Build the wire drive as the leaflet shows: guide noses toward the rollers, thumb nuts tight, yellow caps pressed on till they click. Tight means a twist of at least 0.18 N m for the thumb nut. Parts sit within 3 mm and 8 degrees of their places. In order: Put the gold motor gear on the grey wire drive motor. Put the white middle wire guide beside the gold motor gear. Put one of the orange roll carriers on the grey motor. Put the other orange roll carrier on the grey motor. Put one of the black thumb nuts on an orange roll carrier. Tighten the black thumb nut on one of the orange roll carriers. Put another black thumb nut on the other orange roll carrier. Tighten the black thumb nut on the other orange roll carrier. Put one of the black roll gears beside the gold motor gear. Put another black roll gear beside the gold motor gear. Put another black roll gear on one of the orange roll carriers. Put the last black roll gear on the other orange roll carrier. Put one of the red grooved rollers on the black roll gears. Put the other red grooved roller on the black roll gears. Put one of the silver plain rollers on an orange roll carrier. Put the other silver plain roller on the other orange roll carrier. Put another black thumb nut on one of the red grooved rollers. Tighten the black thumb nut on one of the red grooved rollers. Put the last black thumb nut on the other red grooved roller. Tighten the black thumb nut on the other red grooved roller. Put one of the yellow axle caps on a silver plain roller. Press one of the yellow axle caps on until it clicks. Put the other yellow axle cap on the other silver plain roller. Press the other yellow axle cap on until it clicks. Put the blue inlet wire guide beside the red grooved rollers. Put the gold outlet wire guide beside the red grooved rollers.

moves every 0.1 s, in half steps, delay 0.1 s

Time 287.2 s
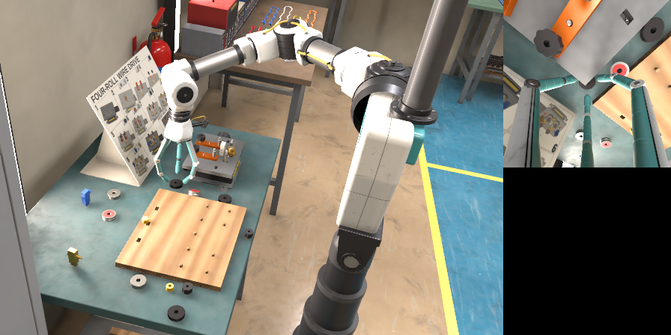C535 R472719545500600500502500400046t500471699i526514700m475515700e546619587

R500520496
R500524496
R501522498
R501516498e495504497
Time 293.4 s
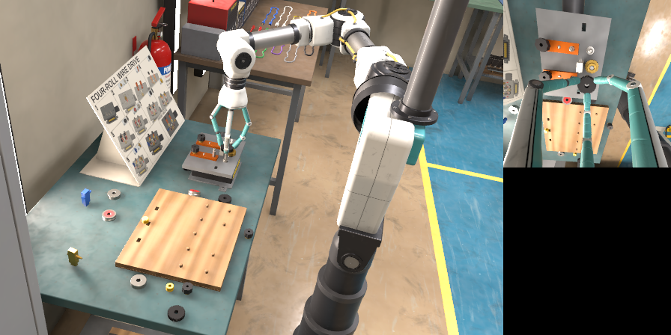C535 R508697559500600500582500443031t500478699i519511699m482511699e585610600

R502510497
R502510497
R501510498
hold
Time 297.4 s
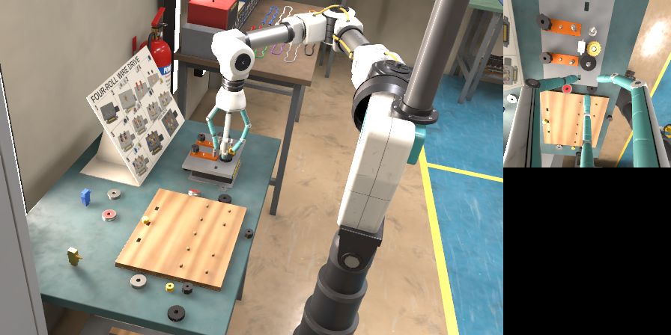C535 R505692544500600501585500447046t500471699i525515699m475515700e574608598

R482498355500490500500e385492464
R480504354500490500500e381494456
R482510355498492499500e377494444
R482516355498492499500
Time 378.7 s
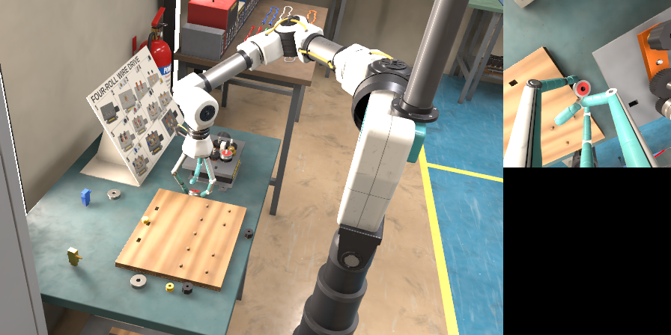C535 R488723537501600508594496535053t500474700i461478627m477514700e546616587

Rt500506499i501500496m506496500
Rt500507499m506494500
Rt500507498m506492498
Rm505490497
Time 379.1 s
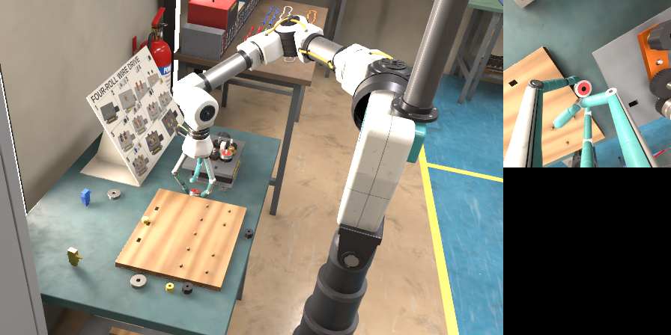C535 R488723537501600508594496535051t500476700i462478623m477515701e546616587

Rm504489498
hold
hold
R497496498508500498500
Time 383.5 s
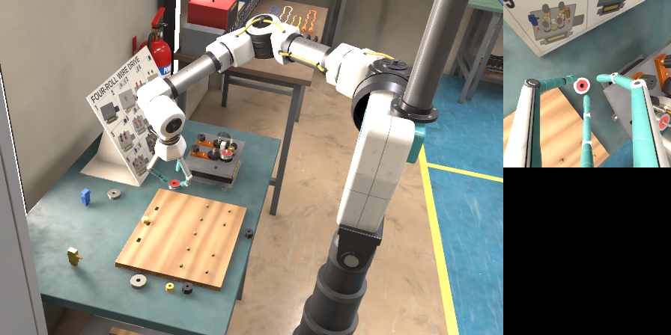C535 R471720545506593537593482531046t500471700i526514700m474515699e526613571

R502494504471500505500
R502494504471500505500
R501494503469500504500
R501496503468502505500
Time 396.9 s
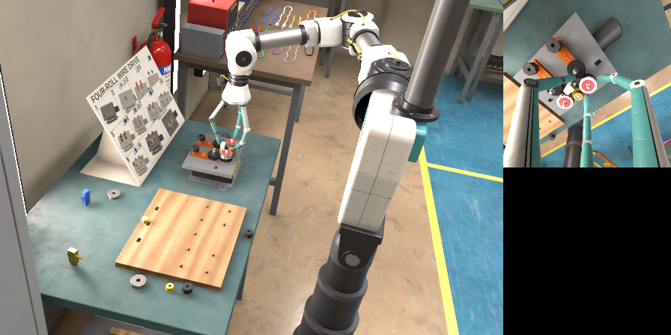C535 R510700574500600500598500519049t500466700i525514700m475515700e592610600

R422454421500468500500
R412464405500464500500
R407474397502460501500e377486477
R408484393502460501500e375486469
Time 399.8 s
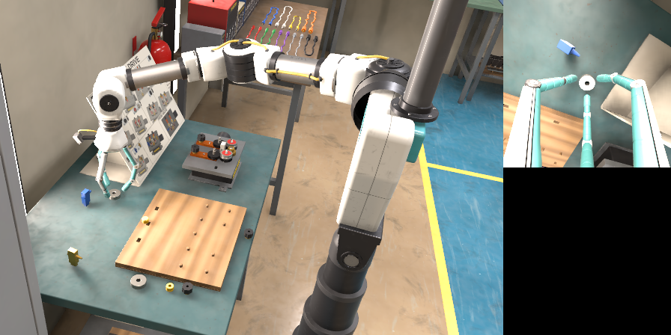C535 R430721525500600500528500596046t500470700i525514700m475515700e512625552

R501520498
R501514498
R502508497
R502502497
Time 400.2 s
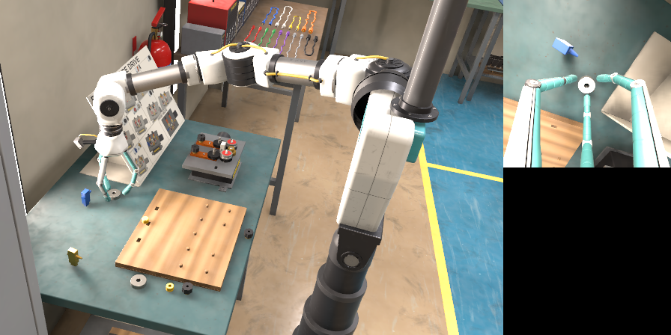C535 R430724525500600500528500596046t500470700i525514700m475515700e512627552

hold
hold
Rt500504500i497499500m503498500
Rt500507500i495497500m505497500
Rt500507500m505497500
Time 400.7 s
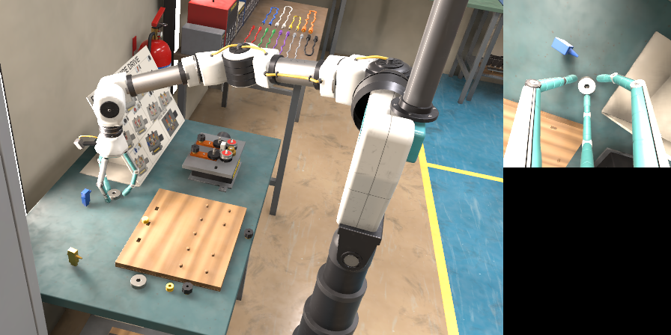C535 R430725525500600500528500596042t500473700i524514700m476514700e512627551

Rt500507500i495497500m505497500
Rt500502499i495497500m505497500
Rt500503499i498499499m502499499
Rt500508497i492496497m509495497
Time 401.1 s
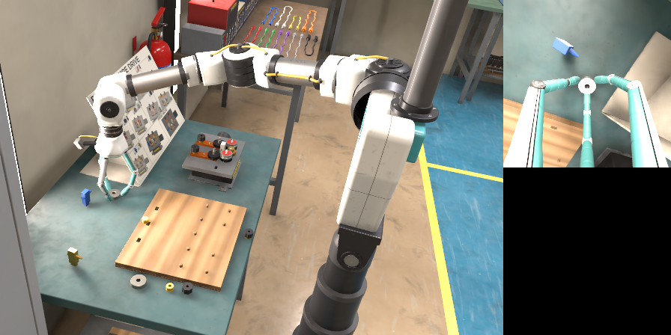C535 R430724525500600500528500596034t500477700i520511700m480512700e512627551

Rt500514496i486492495m515491495
Rt500516495i482489493m519488493
hold
hold
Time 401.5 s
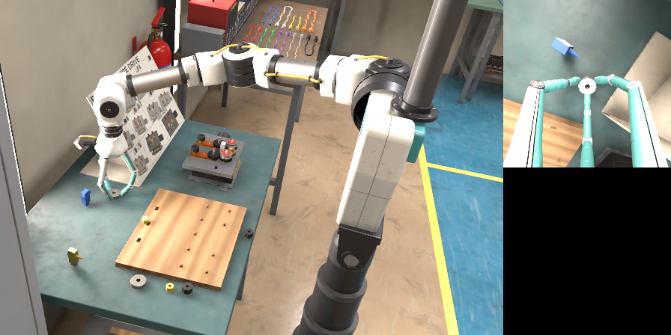C535 R430725525500600500528500596031t500479699i519511699m481512700e512627551

R505478489
R510458478500498500500
R522426469500488500500
R538406470500476500500
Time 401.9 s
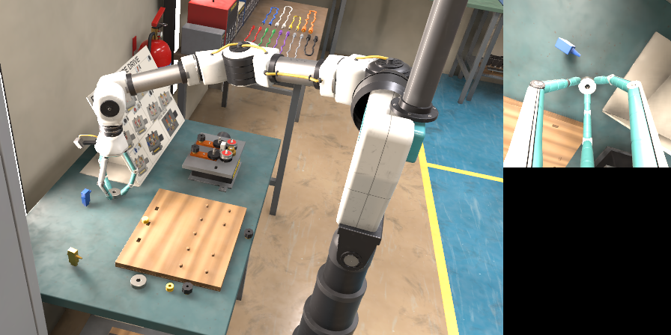C535 R430722524500600500528500596031t500479699i519511699m481512700e512626552

R562394485500464500500
R583394504500458500500
R600404526500456500500
R610414543501456498500
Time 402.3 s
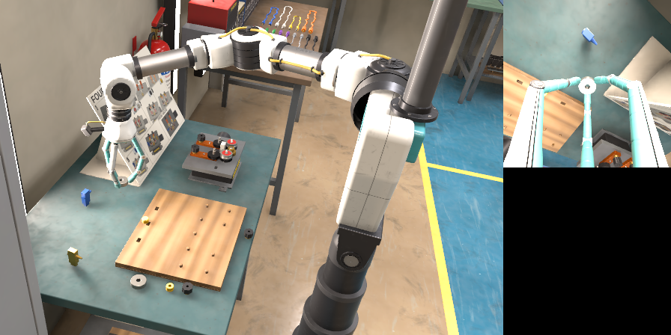C535 R438707521499600500511500599031t500479699i519511699m481512700e517617561

R616428556501456498500
R618440564499456497500e597462589
R618452572499454497500
R618460576499454497500
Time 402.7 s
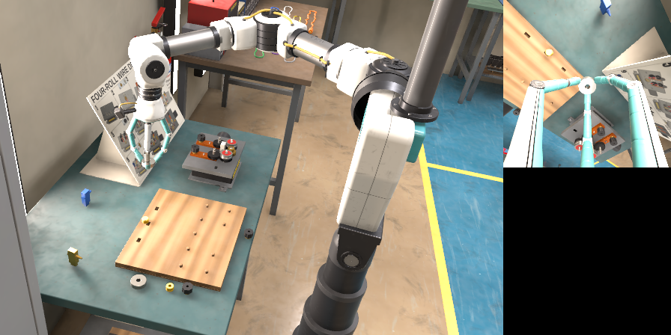C535 R459693531498600500483500599031t500479699i519511699m481512700e536607581

R618470579499454497500
R618478583501456498500
R617488585501456498500
R615498584501456498500
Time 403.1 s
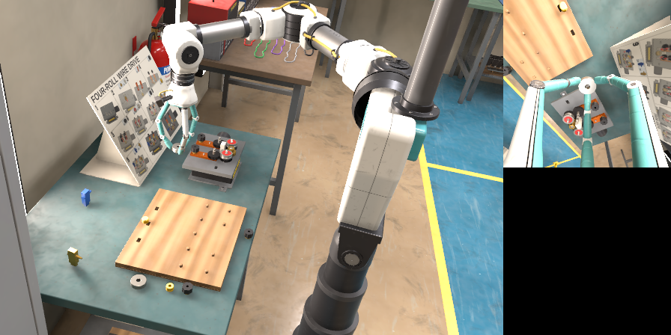C535 R478689544499600500458500591031t500479699i519511699m481512700e557606592

R603510576499460497500
R588522567499464497500
R564534549501474498500
R541538529501484498500
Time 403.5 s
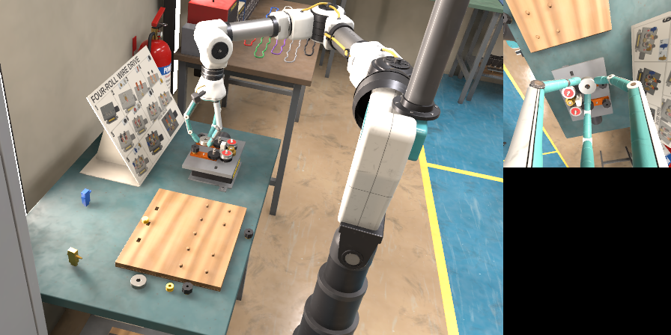C535 R494691557499600499439500579031t500479699i519511699m481512700e575608598

R522528514
hold
Rt500514497i482490494m518487493
hold
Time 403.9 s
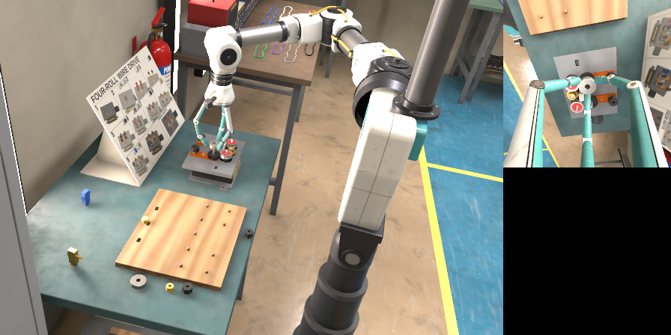C535 R498696560500600500435500576031t500479699i519511699m481512700e577609599

hold
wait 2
R500498496
R500500496
R500504496
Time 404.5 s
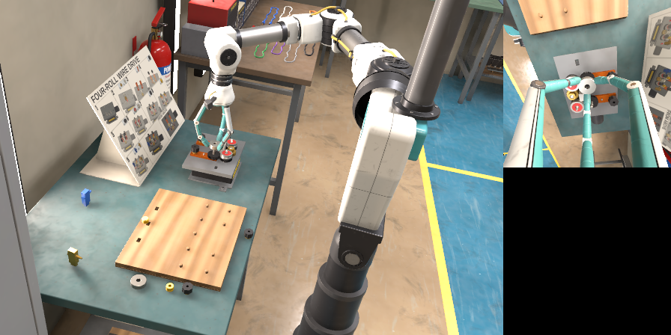C535 R498696560500600500435500576031t500479700i518511699m480511700e577609599

R502508497
R502510497t500514496m519489493
R501510498
R501510498
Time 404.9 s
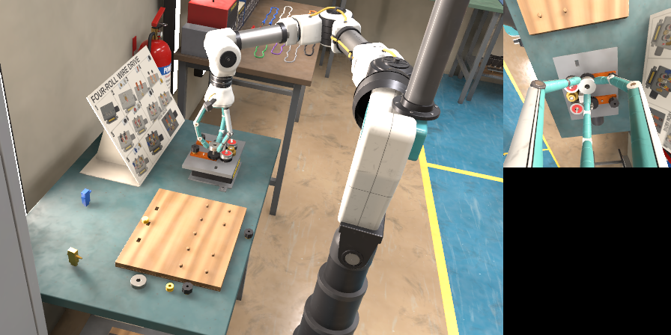C535 R498698560500600500435500576031t500479700i518511699m480511700e577610599

R501510498
hold
R502504497
R502504497
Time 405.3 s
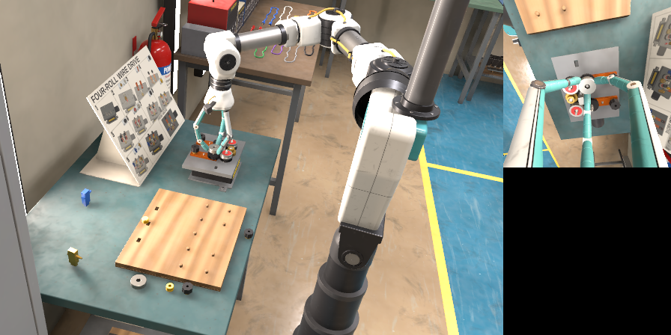C535 R498700560500600500435500576031t500479700i518511699m481512700e577611599

R500504496
R500504496
R499502497
R502504497
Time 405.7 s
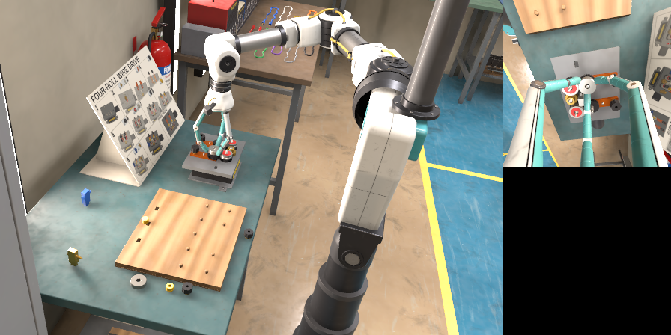C535 R498701560500600500435500576031t500479700i518511699m480512700e576611599

R502506497
R502506497
R501504498
hold
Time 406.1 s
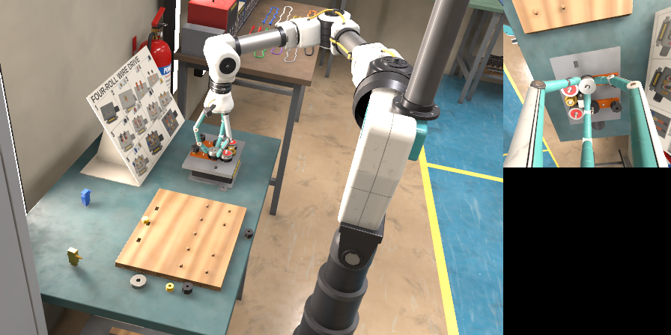C535 R498702560500600500435500576031t500479700i518511699m481512700e576611599

hold
R502498497
hold
hold
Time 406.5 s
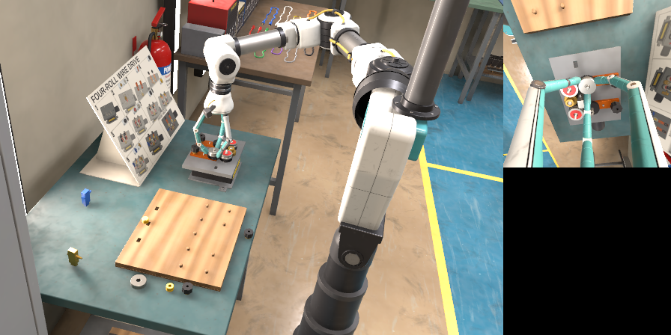C535 R498703560500600500435500576031t500479700i518511699m481512700e576611599

hold
Rt500510497i487492496m514491495
Rt500504499i496497499m505497499
Rt500499500i501500500m499500500
Rt500499500i501501500m499501500
Rt500498500i501501500m499501500
Rt500498500i501501500m498501500
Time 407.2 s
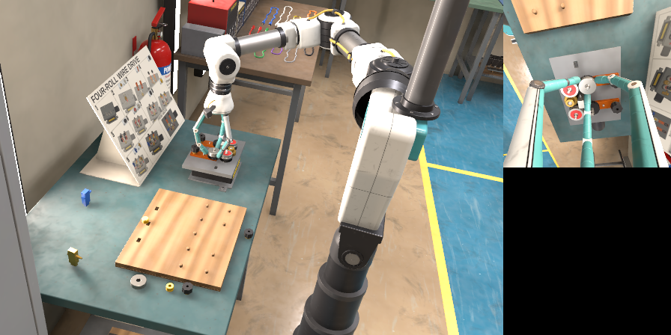C535 R498703560500600500435500576035t500477700i521513700m479513700e576611599

Rt500494500i504502500m496502500
Rt500494500i505502500m496502500
Ri503501500
Rm499500500
hold
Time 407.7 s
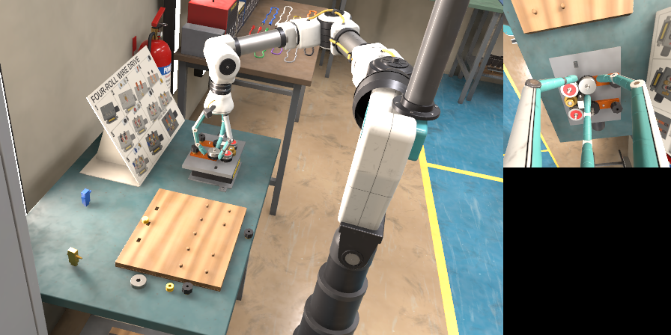C535 R498703560500600500435500576046t500470700i525515700m474515700e576611599

hold
R499494497
R499478497
R500458493
R493440470500504500500
R486434441500510500500e464474493
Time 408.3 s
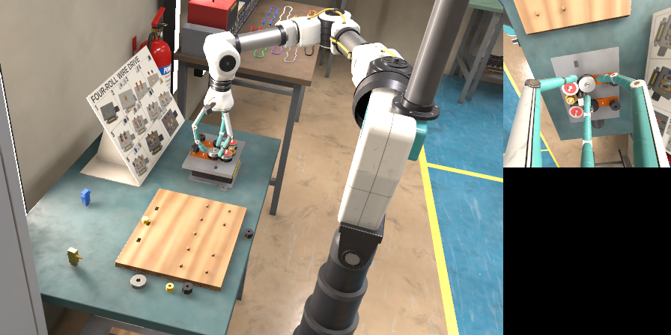C535 R498699560500600500435500576046t500470700i525515700m474515700e576611599

R474448407501518498500
R465466382501524498500
R462486368501528498500
R460498362500530500500
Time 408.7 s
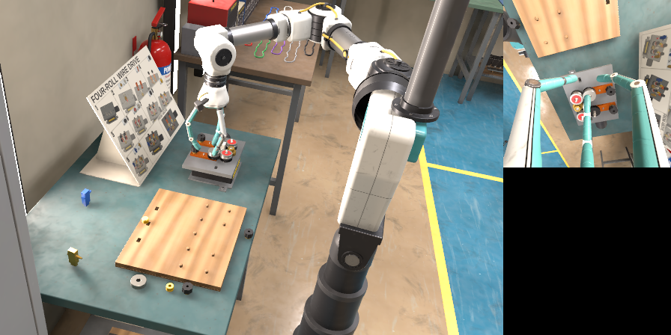C535 R493691545500600500444500583046t500470700i525514700m474515700e567607596

R462506361500530500500
R462510361500530500500
R462514361500530500500e391506437
R460518362499530502500e395508430
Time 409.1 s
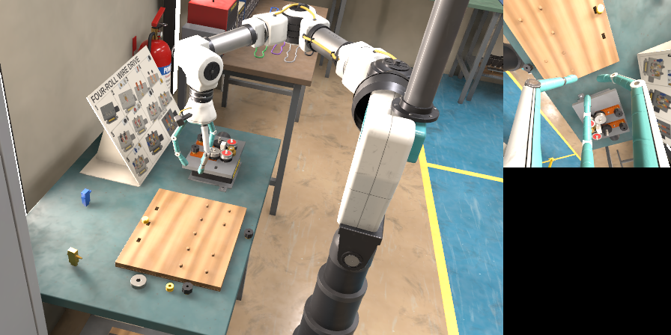C535 R487692523501600501458500591046t500470700i525514700m474515700e548607588

R460520362499530502500e396506421
R462522363499530502500e401512414
R462526363500530500500e407522411
R459526364499530502500e413522406
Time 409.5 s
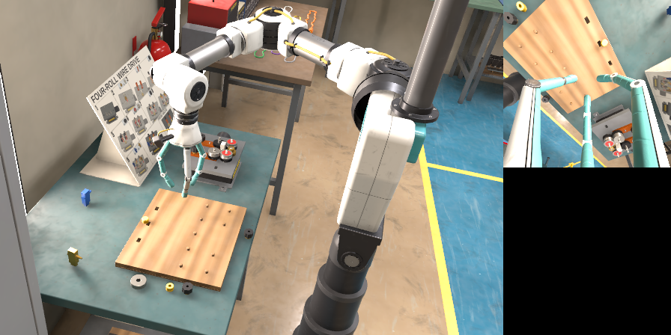C535 R480696501501600500475500597046t500470700i525514700m474515700e529608575

R461530365499530502500
R461534365501530503500
R463536366500530500500
R463540366499530502500
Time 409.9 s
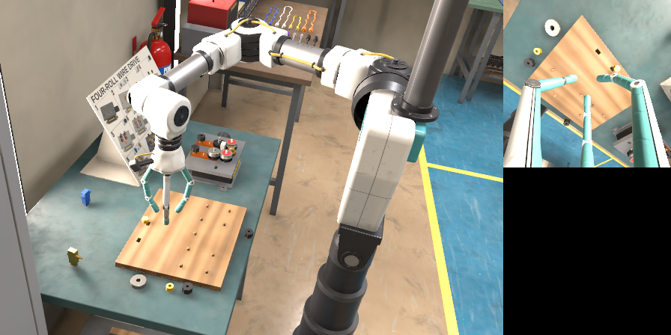C535 R473702479501600501492500600046t500470700i525514700m474515700e515612558

R463544369499530502500
R464548375501530503500
R469552387501528503500
R474554404499524502500
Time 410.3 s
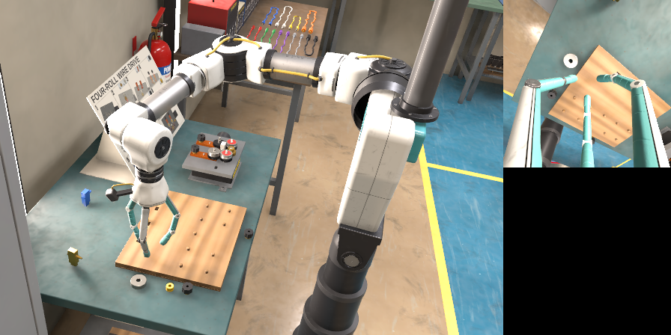C535 R467709458501600501509499600046t500470700i525514700m474515700e505618538

R481550430499516502500
R489544455
R495530478
R499516490
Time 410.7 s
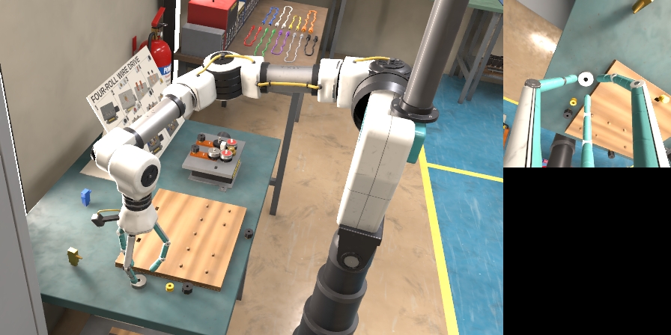C535 R463717447501600500518499598046t500470700i525514700m474515700e501624525

hold
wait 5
R501500498
hold
hold
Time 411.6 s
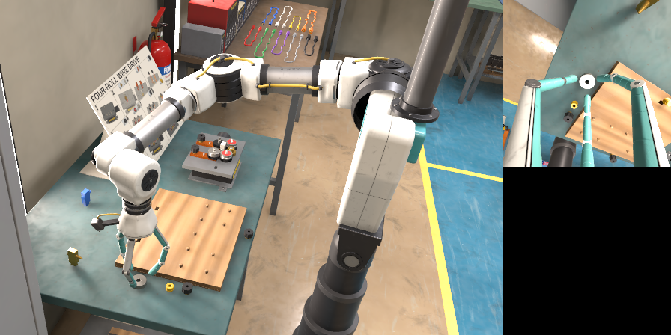C535 R463719447501600500518500598046t500470700i525514700m474515700e501625524

R502506497
R504514498
R504522498
R501526498
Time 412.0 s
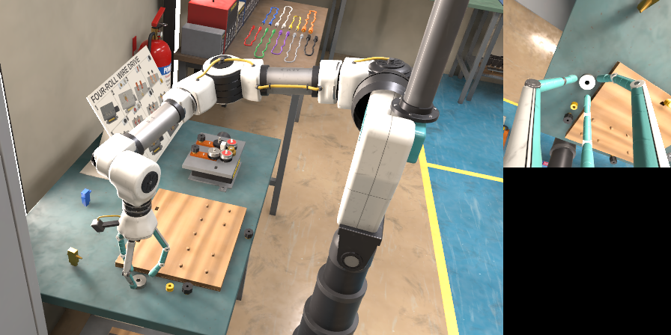C535 R463721447501600500518500598046t500470700i525514700m474515700e502626524

R501522498
R502518497501502503500
hold
R502504497
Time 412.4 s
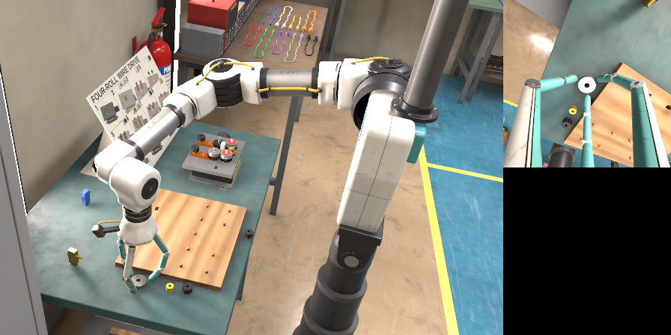C535 R463724447500600500518500598046t500470700i525514700m474515700e502628523

R501500498500500500500
hold
hold
hold
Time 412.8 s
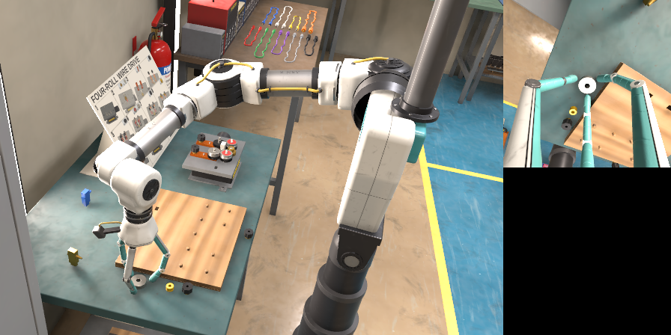C535 R463725447500600500518500598046t500470700i525514700m474515700e502628523

Rt500506500i495497500m505497500
hold
Rt500506500i495497500m505497500
Rt500506500i495497500m505497500
Rt500501500i499500500m505497500
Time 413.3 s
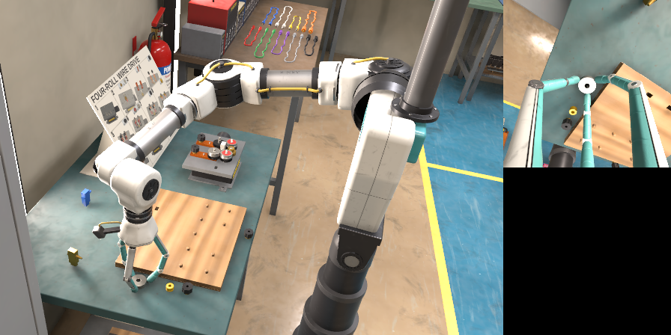C535 R463725447500600500518500598036t500476700i521512700m479512700e502628523

Rt500503499i498499499m502499499
Rt500508497i491495497m508495497
Rt500513496i485491495m514492495
Rt500511497m513492496
Ri487491496
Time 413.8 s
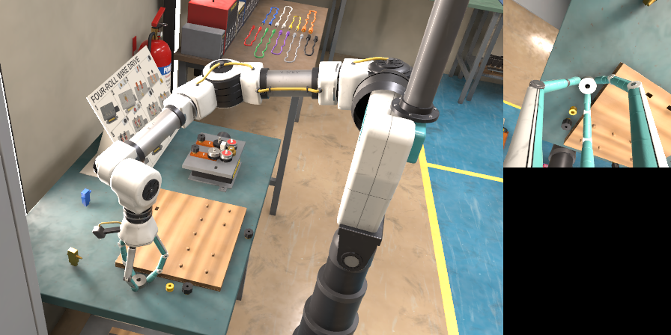C535 R463725447500600500518500598031t500479699i519512699m481511699e502628523

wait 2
R502480504
R506462516
R513444542500498500500
R523436572
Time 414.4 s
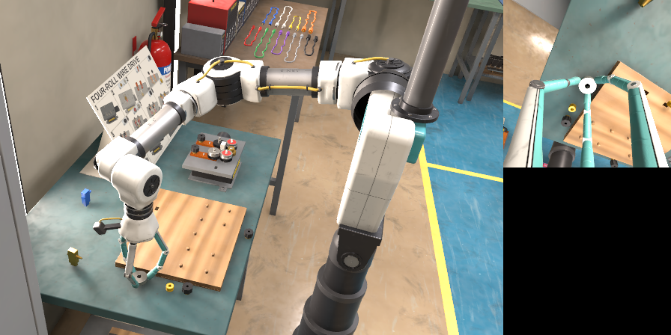C535 R463721448500600500518500598031t500479699i520512699m481511699e502627524

R530436598500496500500t500512497i485491495m514492495
R536438614500496500500t500513496i483490494m516491494
R538444622501494498500t500514496i481489494m518489494
R540450626i481488493
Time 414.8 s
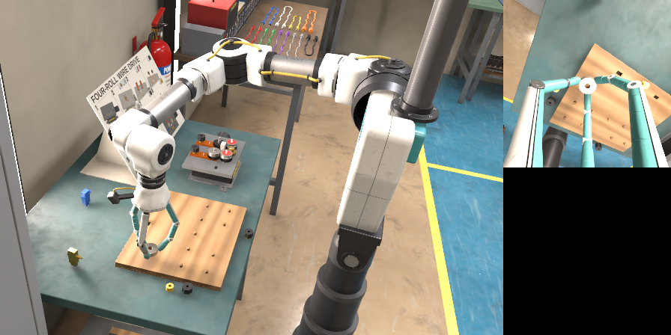C535 R468712464499600500516500599031t500479699i520512699m482511699e506620540

R539454628501496498500
R541456629501496498500e572466613
R541458629501494498500e578468608
R541462629e584470602
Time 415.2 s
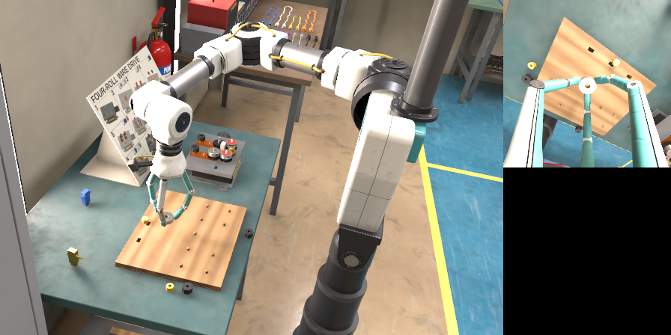C535 R474704486499600500514500599031t500479699i520511699m482511699e516615559

R541466629501494498500e594476601
R539466630e600478596
R541468631501494498500e606480590
R541468631
